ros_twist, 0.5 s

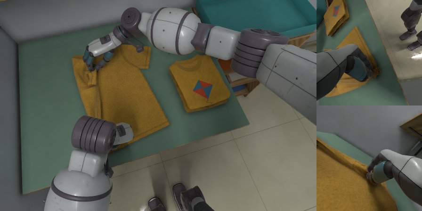R 733 81 34, -2 41 -91, 7 91 41, 0, tips 23 60 150, 30 78 153, 6 69 154. L 400 136 33, 17 49 -86, -17 87 46, 0, tips 23 -48 152, 30 -66 154, 6 -54 151. Base. Camera 212 43 721, 34 -17 -93, -41 -91 2

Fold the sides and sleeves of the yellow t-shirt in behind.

right_twist: {linear: {x: 0.000, y: -0.004, z: -0.003}, angular: {x: -0.36, y: -0.02, z: 0.04}}
right_gripper: {position: 0.024}
right_thumb: {thumb_x: -0.005, thumb_y: -0.075, thumb_z: 0.018}
right_index: {index_x: 0.001, index_y: 0.024, index_z: 0.009}
right_middle: {middle_x: -0.002, middle_y: 0.033, middle_z: 0.006}
left_twist: {linear: {x: 0.000, y: -0.006, z: -0.002}, angular: {x: -0.42, y: 0.08, z: -0.08}}
left_gripper: {position: 0.023}
left_thumb: {thumb_x: -0.006, thumb_y: 0.061, thumb_z: 0.017}
left_index: {index_x: 0.001, index_y: -0.052, index_z: 0.012}
left_middle: {middle_x: 0.000, middle_y: -0.049, middle_z: 0.006}
cmd_vel: {linear: {x: 0.000, y: 0.000}, angular: {z: 0.000}}
